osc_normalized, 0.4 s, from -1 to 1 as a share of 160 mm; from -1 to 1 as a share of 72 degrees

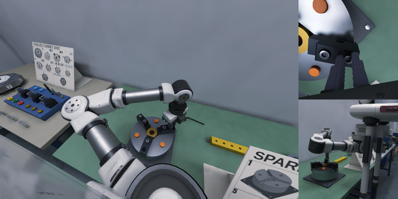R 546 18 163, -1 -1 -100, 83 -56 0, 13. Base. Camera 247 29 614, 67 25 -70, 35 -94 0

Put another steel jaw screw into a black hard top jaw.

[0.005, -0.002, 0.000, 0.003, 0.002, -0.656, 1.00, 0.000, 0.000, 0.000]
